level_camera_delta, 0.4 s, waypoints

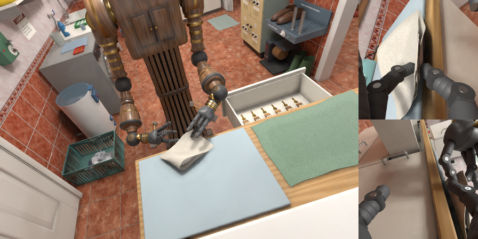R -201 783 635, 100 5 -5, 4 -98 -20, 78, tips 0 -49 145, 23 103 129, 0 48 147, -23 103 129. L -99 707 571, -64 35 -68, -12 83 54, 2, tips 0 10 145, 23 -84 143, 0 -10 148, -23 -82 143. Camera 934, -17 71 68, 97 23 0

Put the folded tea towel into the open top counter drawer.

R500500500500500500501t500500500i500500501m500500500r500500500 L511437481518499503498t500484492i500496497m500528485r500503502
